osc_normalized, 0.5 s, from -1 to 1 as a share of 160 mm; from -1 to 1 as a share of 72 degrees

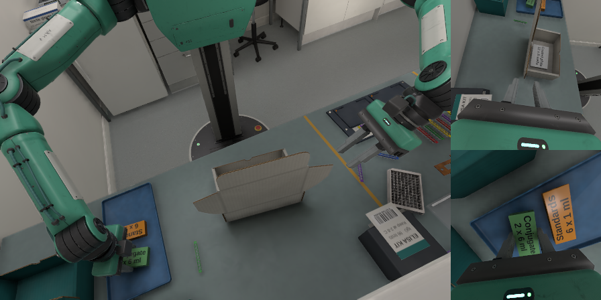R 697 -391 28, 1 -1 -100, -99 13 -1, 47. L 662 209 208, 1 -64 -77, -100 -2 1, 32. Base. Camera 898 -64 689, -58 1 -81, 22 96 -14

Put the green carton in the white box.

[-0.095, 0.155, 0.418, 0.000, -0.001, 0.013, 0.19, 0.000, 0.000, 0.000, 0.000, 0.000, 0.000, 0.42, 0.000, 0.000, 0.000]
